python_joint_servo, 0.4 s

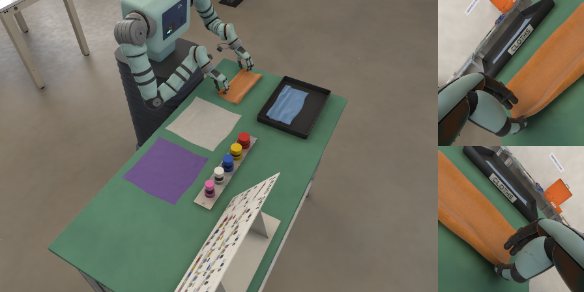R joints 21 12 -56 125 20 -128 105, 353 -23 25, 16 -2 -99, 98 -8 16, 25, tips 13 21 104, 18 58 105, 3 58 106. L joints 2 33 -27 138 29 -94 66, 371 183 25, 15 -1 -99, -98 9 -15, 24, tips 12 -21 105, 17 -58 106, 4 -58 105. Torso joints 256. Base. Camera 982 -1134 1103, -33 56 -76, 87 50 0
right.servo_j([0.359, 0.206, -0.984, 2.174, 0.353, -2.230, 1.832])
right.gripper.move(0.025)
right.move_thumb(0.013, 0.021, 0.104)
right.move_index(0.018, 0.058, 0.105)
right.move_middle(0.003, 0.058, 0.106)
left.servo_j([0.036, 0.569, -0.463, 2.405, 0.498, -1.638, 1.152])
left.gripper.move(0.024)
left.move_thumb(0.012, -0.021, 0.105)
left.move_index(0.017, -0.058, 0.106)
left.move_middle(0.004, -0.058, 0.105)
torso.move(0.256)
base.move(0.000, 0.000, 0.000)

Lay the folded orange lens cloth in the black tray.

right.servo_j([0.355, 0.192, -0.971, 2.187, 0.360, -2.252, 1.820])
right.gripper.move(0.028)
right.move_thumb(0.013, 0.019, 0.104)
right.move_index(0.018, 0.060, 0.105)
right.move_middle(0.003, 0.060, 0.106)
left.servo_j([0.041, 0.564, -0.453, 2.420, 0.518, -1.666, 1.155])
left.gripper.move(0.028)
left.move_thumb(0.012, -0.019, 0.105)
left.move_index(0.017, -0.060, 0.106)
left.move_middle(0.004, -0.059, 0.105)
